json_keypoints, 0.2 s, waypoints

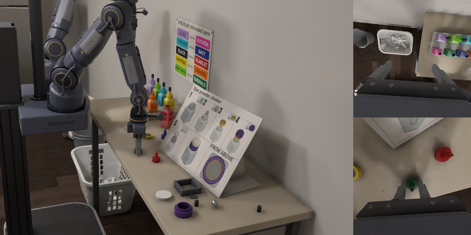R 296 -408 858, 0 0 -100, -27 -96 0, 31. L 494 357 1153, 0 0 -100, 0 -100 0, 110. Base. Camera -199 -1847 1582, 39 85 -36, 92 -39 6
{"right": {"points": [295.9, -408.4, 977.6, 302.6, -383.6, 857.7, 289.1, -432.4, 857.5]}, "left": {"points": [494.5, 357.4, 1273.3, 494.2, 292.4, 1153.3, 494.2, 422.4, 1153.4]}, "base": [0.0, 0.0, 0.000]}

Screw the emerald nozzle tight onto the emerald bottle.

{"right": {"points": [296.5, -408.7, 1018.2, 299.5, -398.6, 898.2, 294.0, -418.2, 898.2]}, "left": {"points": [494.0, 357.7, 1273.4, 493.9, 292.7, 1153.4, 493.9, 422.7, 1153.4]}, "base": [0.0, 0.6, 0.000]}
